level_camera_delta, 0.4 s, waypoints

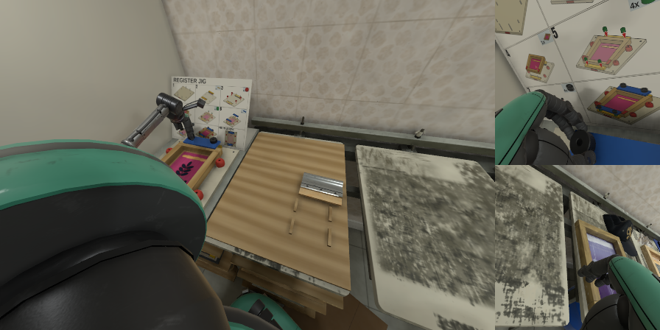R 536 335 -74, 5 100 2, 72 -5 69, 96, tips 15 -12 123, 21 106 124, 4 106 125, -13 107 122, -28 104 102. L -296 413 643, 0 100 -1, 30 -1 -95, 22, tips 19 -29 124, 24 -67 126, 5 -65 124, -10 -43 56, -22 -42 50. Base. Head 45 38. Camera 1286, -5 69 72, 100 8 0

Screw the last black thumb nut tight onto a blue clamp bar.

R500500499500500500500t500500500 L499501500500499500484t491464483i497521492m501511495r500500500l500500500 B500500499 E500500
